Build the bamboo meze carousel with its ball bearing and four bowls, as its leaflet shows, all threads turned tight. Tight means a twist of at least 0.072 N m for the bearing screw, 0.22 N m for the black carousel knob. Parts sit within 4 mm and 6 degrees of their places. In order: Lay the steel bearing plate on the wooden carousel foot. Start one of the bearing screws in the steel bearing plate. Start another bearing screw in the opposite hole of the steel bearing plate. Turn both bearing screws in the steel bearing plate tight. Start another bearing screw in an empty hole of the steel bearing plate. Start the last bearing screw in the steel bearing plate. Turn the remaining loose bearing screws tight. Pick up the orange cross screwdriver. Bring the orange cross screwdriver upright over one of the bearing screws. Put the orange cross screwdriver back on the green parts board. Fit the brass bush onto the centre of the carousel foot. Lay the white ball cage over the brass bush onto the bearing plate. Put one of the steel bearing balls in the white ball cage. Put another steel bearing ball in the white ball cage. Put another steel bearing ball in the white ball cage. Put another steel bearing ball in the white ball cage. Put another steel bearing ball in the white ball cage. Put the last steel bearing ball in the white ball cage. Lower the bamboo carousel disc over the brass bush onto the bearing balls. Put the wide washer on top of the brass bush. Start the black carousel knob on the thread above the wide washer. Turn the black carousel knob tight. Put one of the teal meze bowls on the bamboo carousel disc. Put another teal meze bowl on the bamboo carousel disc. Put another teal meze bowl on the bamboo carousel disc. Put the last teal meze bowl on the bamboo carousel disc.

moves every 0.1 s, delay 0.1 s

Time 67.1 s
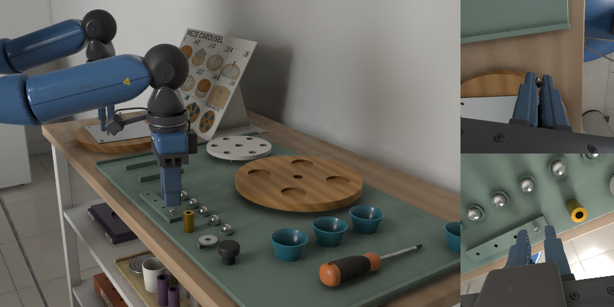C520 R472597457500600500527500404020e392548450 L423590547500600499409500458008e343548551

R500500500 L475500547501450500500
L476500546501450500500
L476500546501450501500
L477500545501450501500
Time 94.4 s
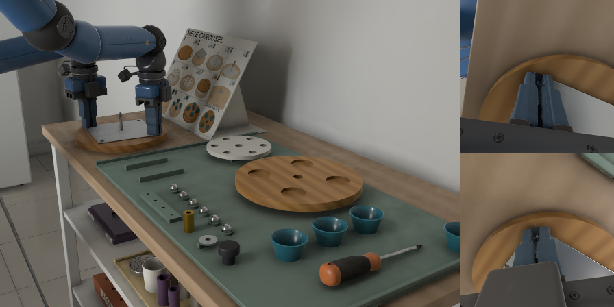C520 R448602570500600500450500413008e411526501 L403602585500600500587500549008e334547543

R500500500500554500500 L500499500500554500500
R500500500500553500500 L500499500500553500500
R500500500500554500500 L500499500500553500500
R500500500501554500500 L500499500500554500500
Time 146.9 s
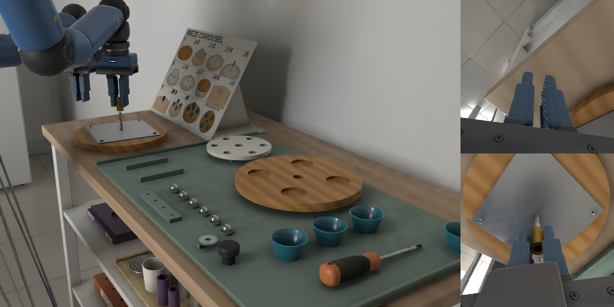C520 R426587577500600500598500480017e409538500 L389592620500600500594500466014e346548554

R500507500
hold
R500501500
hold
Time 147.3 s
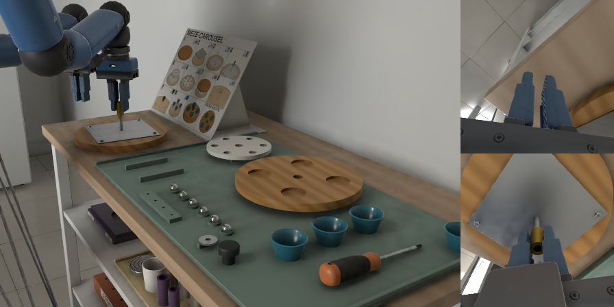C520 R426588578500600500598500480017e409538500 L389592620500600500594500466014e346548554

hold
R500507500
R500515500
R500519500
R500520499
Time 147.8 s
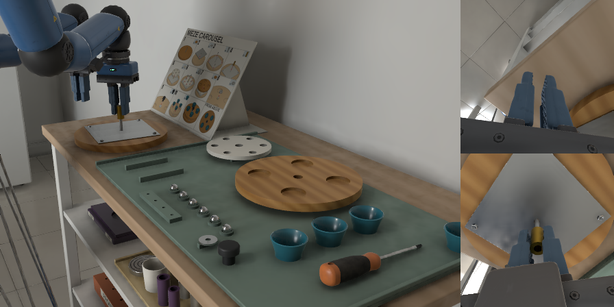C520 R426591578500600500598500480018e409538500 L389592620500600500594500466014e346548554

R500520499
R500512500
R500506499
hold
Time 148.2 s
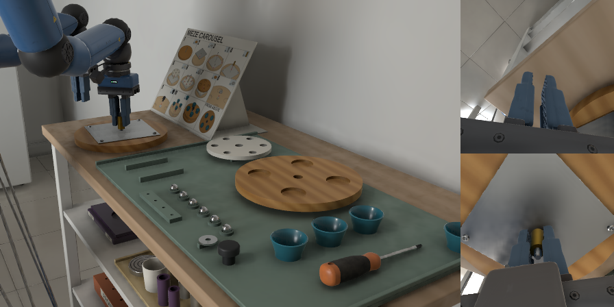C520 R426599578500600499598500480017e409539499 L389593620500600500594500466014e346548554

hold
hold
R500499500500500500510
R500499499500500500509
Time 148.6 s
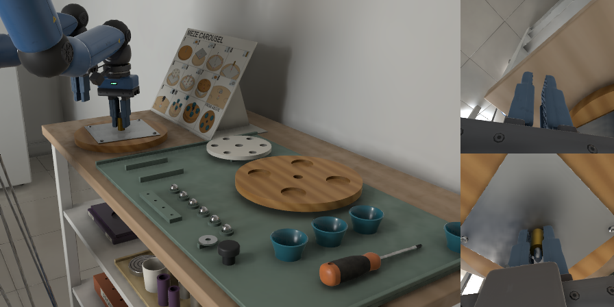C520 R426599578500600500598500480017e409539499 L389592620500600500594500466014e346548554

hold
hold
R500498500
R500488501
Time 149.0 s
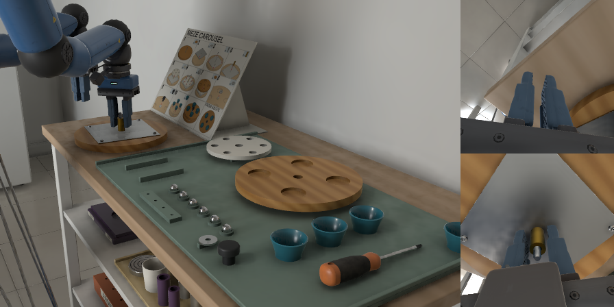C520 R426599577500600500598500480026e409539499 L389592620500600500594500466014e346548554

R500477501 L502500499500499500500
R500470500 L515500490500496500500
R503469498499499500500 L530500480500492500508
R518475490500494501500 L540500473500489500500
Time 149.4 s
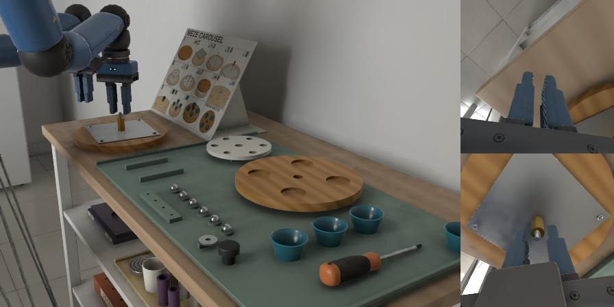C520 R426587577501600500598499481026e409538500 L396593616500600500596500472014e347548555

R535484482500489501503 L545500469500487500515
R546495476499485500500 L547499467500487500500
R552503474499483500504 L548499468500486500500
R554506472500483500500 L547500468500485499500
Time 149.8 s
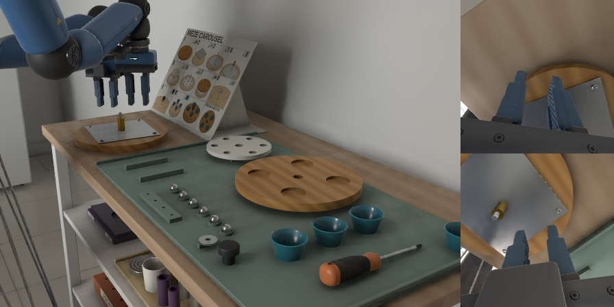C520 R445583568500600500600500502030e416540495 L416593602499600500600501492029e352548557

R553506473500483499500 L547500468500484499500
R553506473500483499500 L547500468499483499500
R553506473500483500500 L547500468499482499500
R554506473500482500500 L548500468500481500500
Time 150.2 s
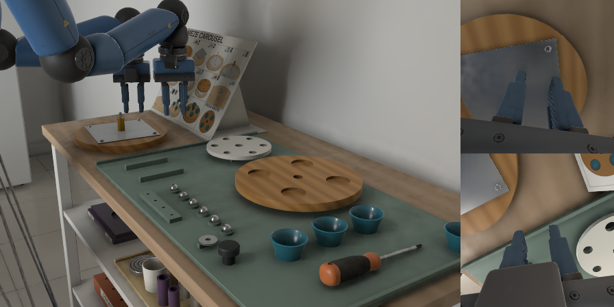C520 R469586556499600500596501528030e424539491 L437593588500600500598500518029e364546559

R554506473500482499500 L548499468500480500500
R554506473500482499500 L547499468500479499500
R553506473500481499500 L547499468500478499500
R553505473500481499500 L547500469499478499500
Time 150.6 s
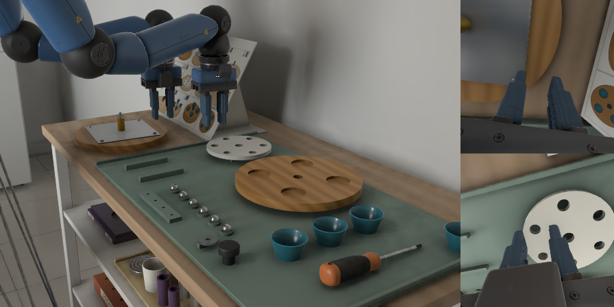C520 R493589544499600500584501554030e435536490 L458593574499600501587500549029e380540558

R553505473500481499500 L547499469499477499500
R552506473500480499500 L546499469500477500500
R549507475499481499500 L543501471500478500500
R535512483499486499500 L530506479500484499500
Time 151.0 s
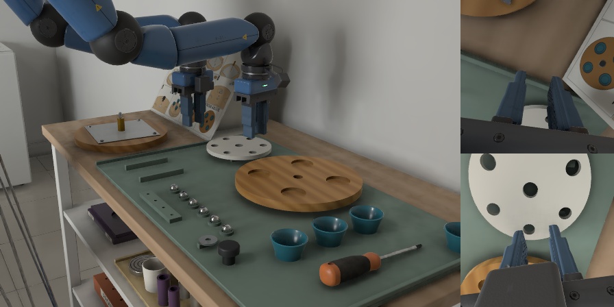C520 R517592532499600500564501577030e449528490 L479593560499600500565501576029e400529555

R518515491500492499500 L517510489500491499500
R505510497 L506507496500496499500
hold
L498500501
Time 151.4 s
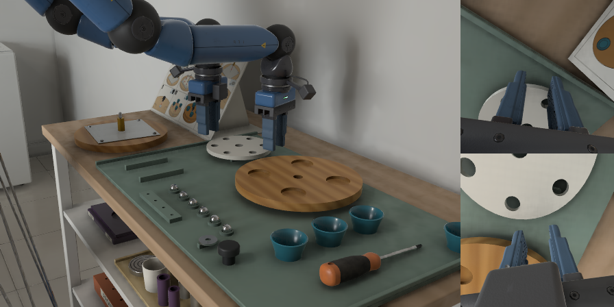C520 R521596529500600500559500581030e453525490 L483596557500600500559500581029e404525553

hold
R500501500 L500502500
R500508500 L501507499
R498513501 L501513500
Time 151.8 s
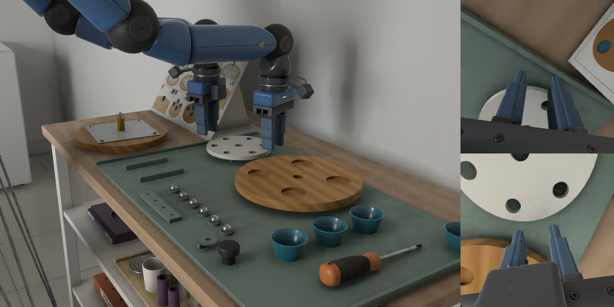C520 R521598529500600500559500581030e453525490 L483598557500600500559500581029e405525553

R497512502 L501513500
R497509502 L501509499
R495505504501500501500 L504504496499499499500
R492502505 L507500494498499498500
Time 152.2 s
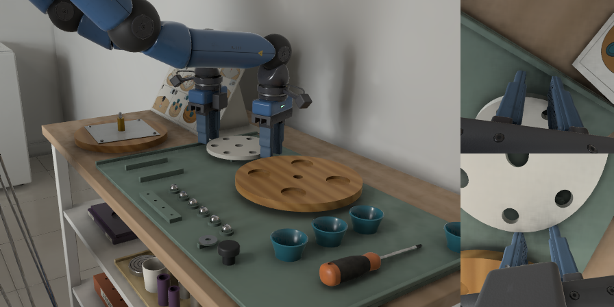C520 R520602531500600500559500581030e453525491 L484602556500600500558500581029e407523553

R494500504501500501500
L505499495
hold
hold
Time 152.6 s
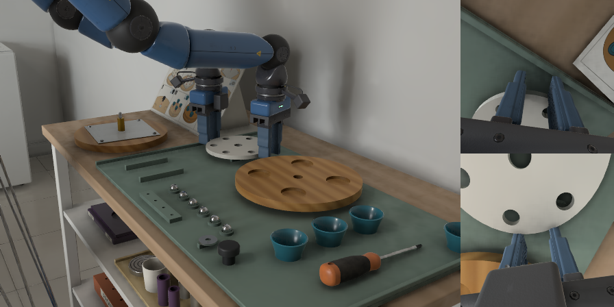C520 R519602530500600500558500581031e453525491 L484602556500600500557500582029e407522553

R495492504 L505490495
R494483505 L504481496
R490478507 L499475498499502498500
R482477510 L492474500
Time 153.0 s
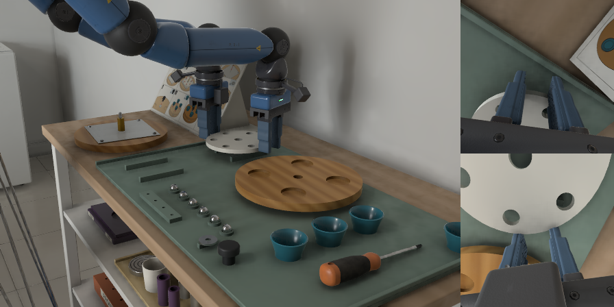C520 R519596531500600500558500581031e450527490 L484596557500600500558500582029e404525554

R470481515 L480479506
R460487520502502502500 L471485511498502498500
R455492521 L466490513498503498500
R454494522501502502500 L465492514
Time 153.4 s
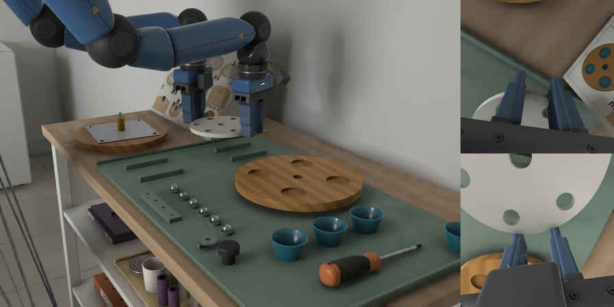C520 R503589537500600500560500580030e441534489 L468590564500600500559500581029e391535555

R455495522 L465493514499503499500
R455496522 L465494513
R455496522502502502500 L465495513
R454496522 L465495514498503498500
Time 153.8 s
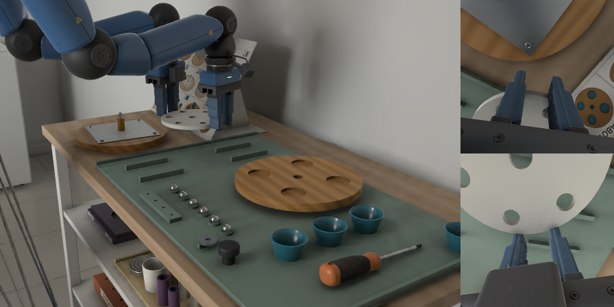C520 R487588544501600499561500579031e430538489 L453588571500600500560500580029e375542557

R454496522502502502500 L464494514
R454496523 L464495514
R455496523502502502500 L464496514499503499500
R455496522 L465495514
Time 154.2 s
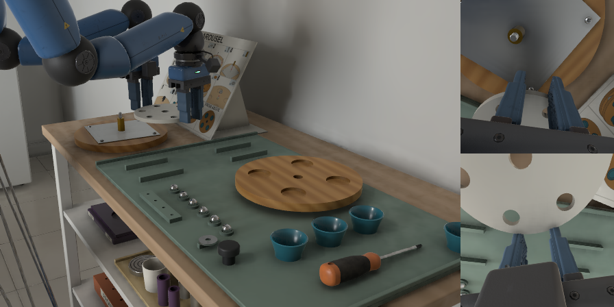C520 R469587552501600499562500578031e422541488 L435587579500600500562500579029e361546556

R455497522502502502500 L465496514
R455497523 L465496513498503498500
R456497522 L466497513
R458497521503502502500 L468497512498503499500
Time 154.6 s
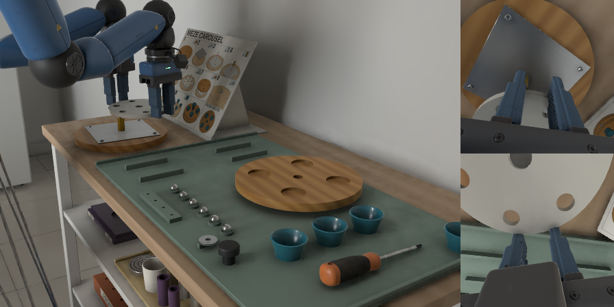C520 R451586559501600499563500577031e416542489 L418586587500600500563500578029e349548553

R466499517 L476499508
R476500514 L485501504
R486500510 L494501500
R493499507
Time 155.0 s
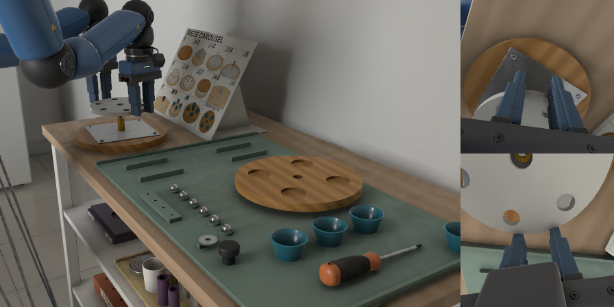C520 R442586563500600499564500577031e413542490 L409586592500600500564500577029e344548551

hold
hold
hold
R495502507502499502500 L502504495499500498500
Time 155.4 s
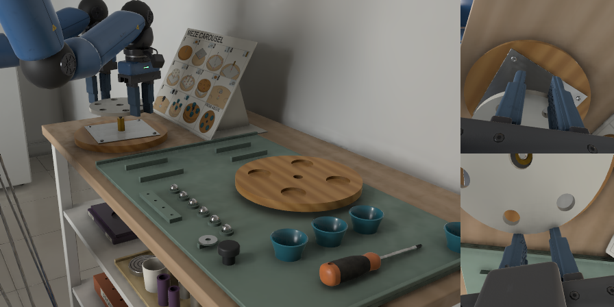C520 R442587563500600499564500577031e413542490 L409586592499600500564500577029e344548551

R496507508502498502500 L502510494499499498500
R496509507 L503512495498500498500
R496509506 L504511495
R496505506 L504507495
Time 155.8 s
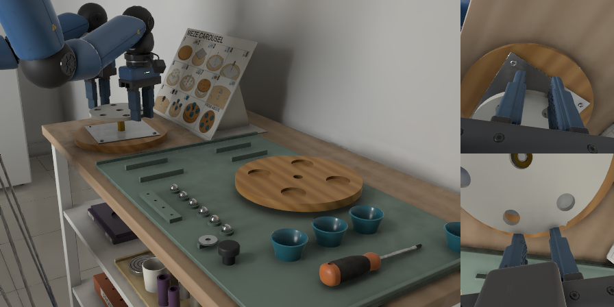C520 R442591563500600499563501578031e413542490 L409591591499600500562500579029e342548550

R496500506
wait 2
R495499506
R495500506 L504500496498502498500
R495501506 L504502496
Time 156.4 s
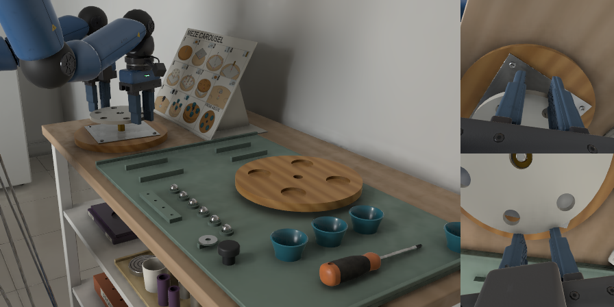C520 R442592563500600499562501578031e413542490 L409592591500600500562500578029e342548550

R495502505 L504503495
R495502505503501501500 L504504495
R496502506 L504503495
hold
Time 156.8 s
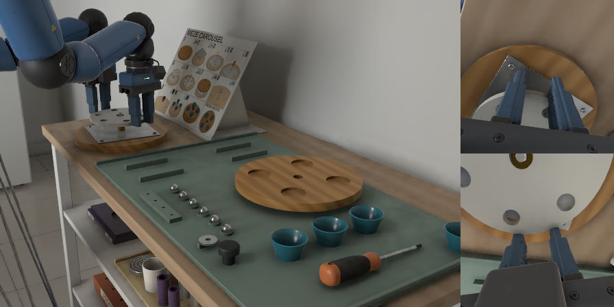C520 R442594563500600499563501578031e413542490 L409594592500600500562500578029e342548550

R496498506502501502500
hold
hold
R495504506 L504506495
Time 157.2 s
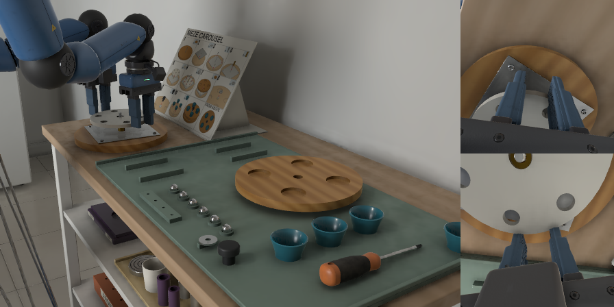C520 R442594563500600499563501578031e413542490 L409594591500600500562500578029e342548550

R495510506 L504512495
R495512506 L504513495
R496511506 L504512495
R496509506 L504509495
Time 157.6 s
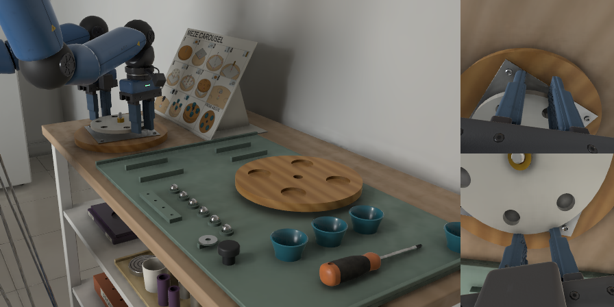C520 R442600563500600499563501578031e413542490 L409600591500600500562500578029e341548549

R496505506 L504506495
R496502506
L504501496
hold
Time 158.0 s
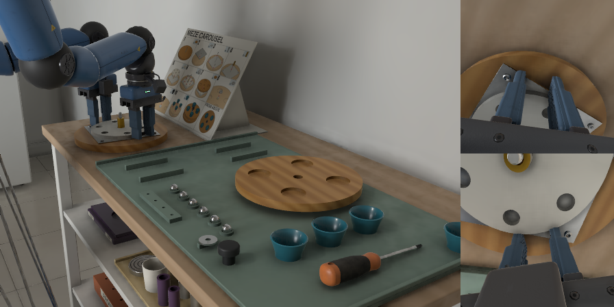C520 R442601563500600499563501578031e413542490 L409602591500600500562500578030e341548549

hold
R498500503502501500500 L502501498499502499500
R501500500501501500500 L500500500499502500500
R502499499 L498498501499501500500
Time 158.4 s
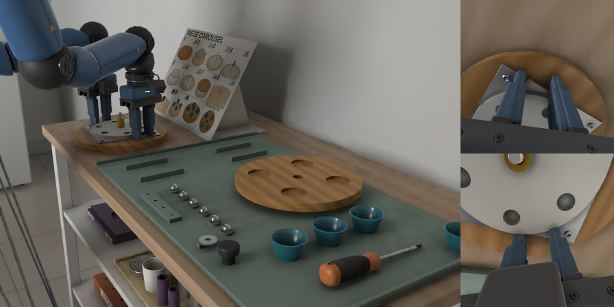C520 R442601563500600499563500578030e413542489 L409602592500600500563500577029e341548549

R503496498 L497496502
R502486497 L498488501
R502478495500503500500 L497481502500499500500
R507480480500513500500 L489478509500495500500
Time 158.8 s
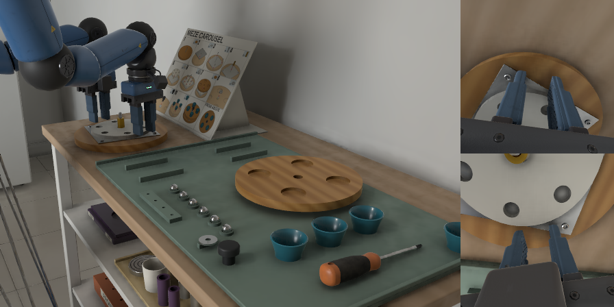C520 R443596562500600500565500576030e413543488 L408597593500600500563500578029e341548549

R513486462500525500500 L479479517500490500500
R517494450500534500500 L470486524500485500500
R519500445500539500497 L463493529500482501500
R519502443499541500500 L462496531500481501500
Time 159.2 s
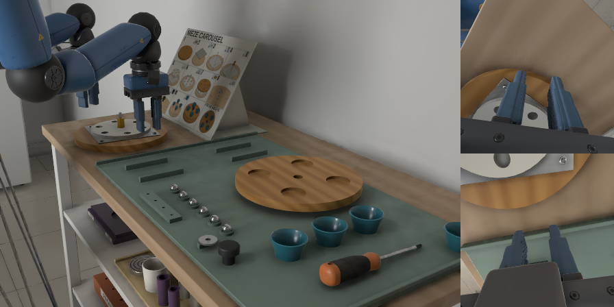C520 R450592542500600501593500537030e410547474 L395590603500600499545500589029e340548547

R519502443499542500500 L465497529500482501500
R520502444499544499500 L475504521501488501500
R520502444499545499500 L486510511501493501500
R520502443499546500500 L494508504
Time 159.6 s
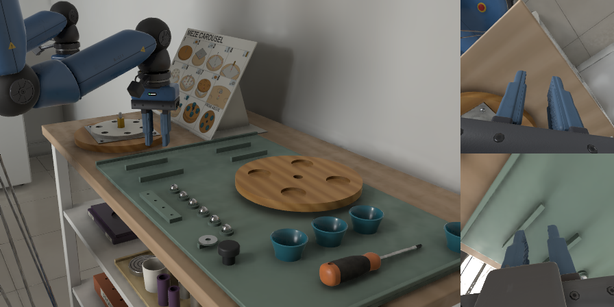C520 R459593517500600501596500471027e403548461 L384592612500600500527500596029e341548546

R520502444499547500500
R519503445499548500500
R518504448499545500500 L500500500
R513508462499533499500
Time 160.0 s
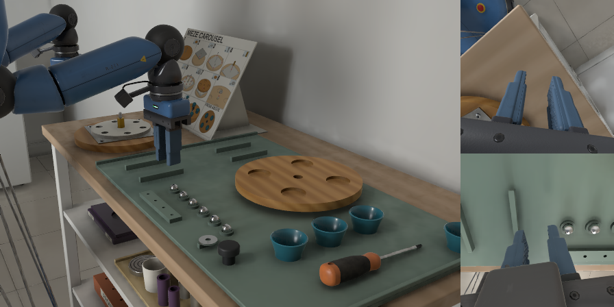C520 R468594493499600501553501415027e397548458 L383592612500600500526500596029e341548546

R508512478499520499500
R503509490499509500500
R501503498
hold
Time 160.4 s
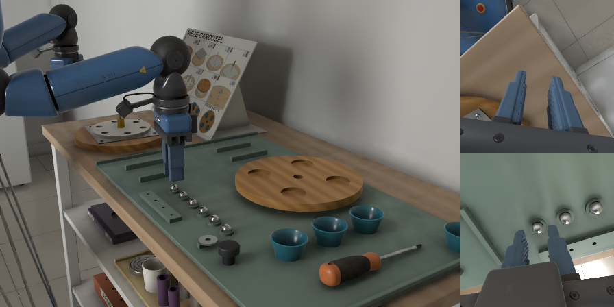C520 R470598487500600500537500407027e396548458 L383592612500600500526500596029e341548546

hold
R500506499
R499513499 L500500500
R499514500
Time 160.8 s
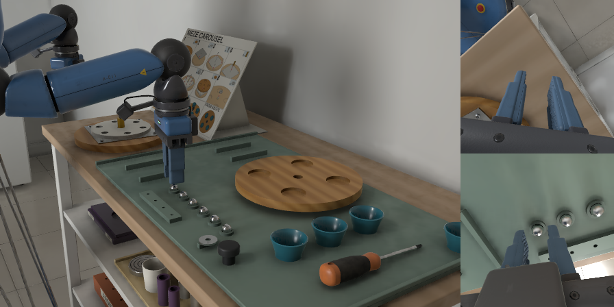C520 R469602487499600500537500407027e396548457 L383592612499600500526500596029e341548546

R500512500
R500507500
hold
hold
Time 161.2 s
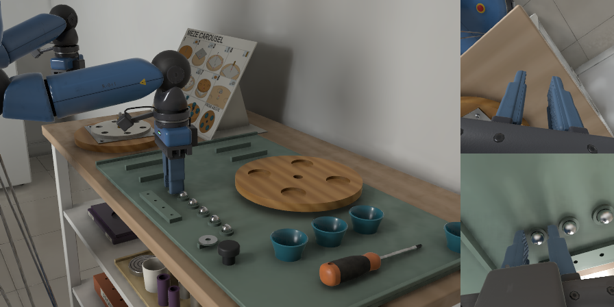C520 R470604487500600500537500407027e395548457 L383592612499600500526500596029e341548546

R500499500500500499473
hold
R500500500500500500500
hold
hold
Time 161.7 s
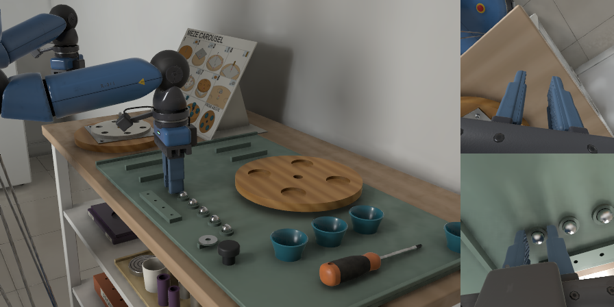C520 R469604487500600500537500407015e395548457 L383592612500600500526500596029e341548546

hold
hold
hold
R500488500
R499477503500499500500
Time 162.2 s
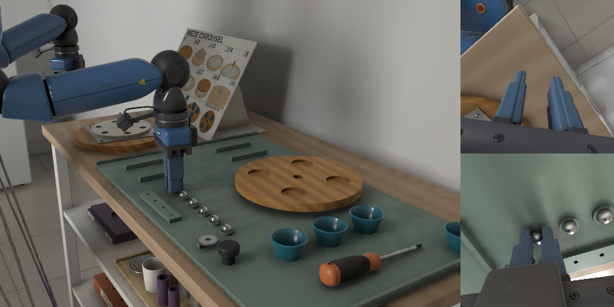C520 R470602487500600500537500407014e395548457 L383592612499600500526500596029e341548546

R492476517500493500500
R484480533500486501500
R478486544500481501500
R475492551500478500500
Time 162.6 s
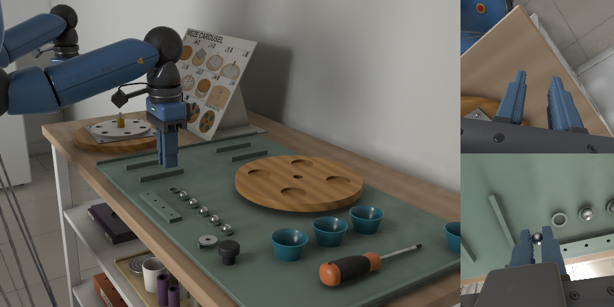C520 R463593500500600499554499416014e397548457 L383592612499600500526500596029e341548546

R474494553501478500500
R474494553501479501500
R474495553500480501500
R474495554501481501500
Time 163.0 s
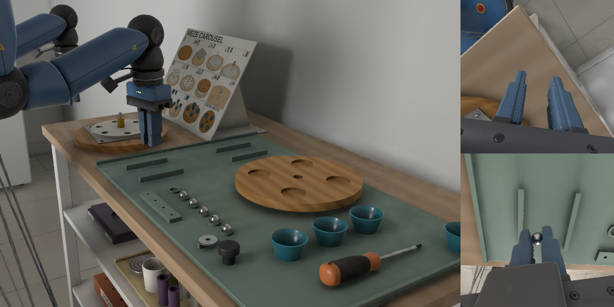C520 R452590523501600499578499437014e403548462 L383592612499600500526500596029e341548546

R474494554501483501500
R474494554500484501500
R474494553500485501500
R474494553501486500500
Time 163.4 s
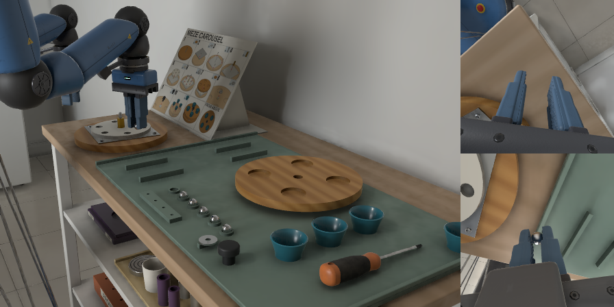C520 R440588547500600499591499459014e408546476 L383592612499600500526500596029e341548546

R474494554501487500500
R474494554501488501500
R474495554501490501500
R474498553500491500500
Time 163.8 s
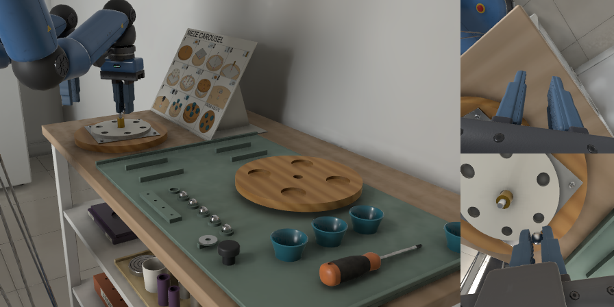C520 R427585573500600499597500477014e410541494 L383592612499600500526500596029e341548546

R475505551500491500500
R478513546501493500500
R486520529501496500500
R494522513501498500500
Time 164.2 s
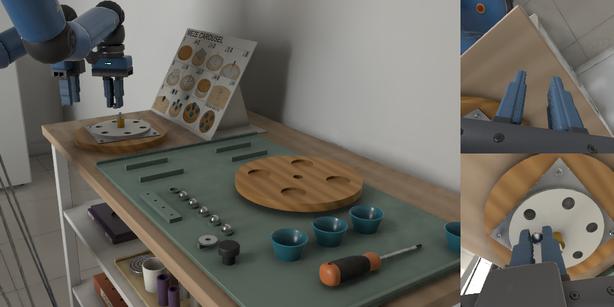C520 R419591589500600499599499486014e408532510 L383593613499600500526500596029e341548546

R498514504
R500505500
R500501499
hold
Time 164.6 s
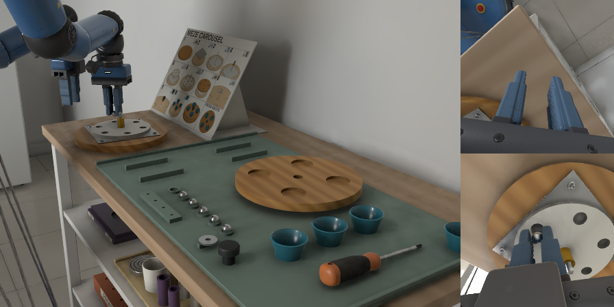C520 R419595590500600500599500486014e408532511 L383592612499600500526500596029e341548546

hold
R500505500
R500510499
R500511499
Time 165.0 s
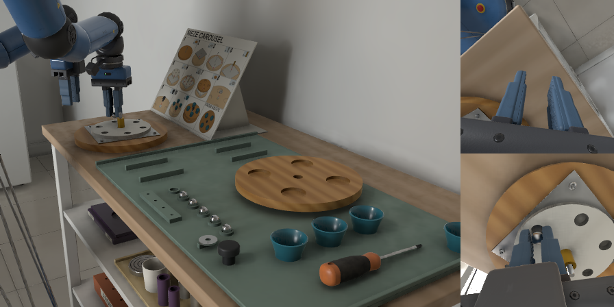C520 R419597590500600500599500486014e408532511 L383593612500600500526500596029e341548546

R500509499500500500510
R500505499500500500509
R500501500
hold
